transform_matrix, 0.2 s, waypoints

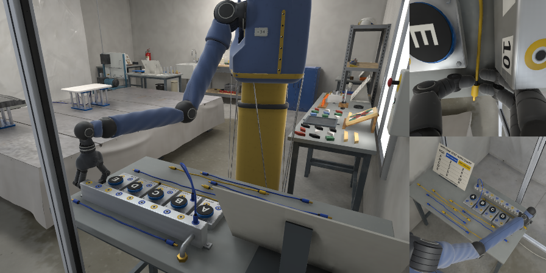R 729 -739 4, 0 1 -100, 87 -49 0, 7, tips 0 -17 159, 15 12 160, -15 13 160. Base. Camera 1641 -108 605, -93 -15 -34, -16 99 0
matrix: 0.487 0.874 0.000 0.729 0.874 -0.487 0.007 -0.739 0.006 -0.003 -1.000 0.004; gripper: 0.007; thumb: 0.000 -0.017 0.159; index: 0.015 0.012 0.160; middle: -0.015 0.013 0.160
base: 0.000 0.000 0.000

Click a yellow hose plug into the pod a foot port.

matrix: 0.484 0.875 -0.007 0.728 0.875 -0.484 0.008 -0.738 0.004 -0.010 -1.000 0.003; gripper: 0.004; index: 0.015 0.004 0.160; middle: -0.015 0.014 0.160
base: 0.000 0.000 -0.001
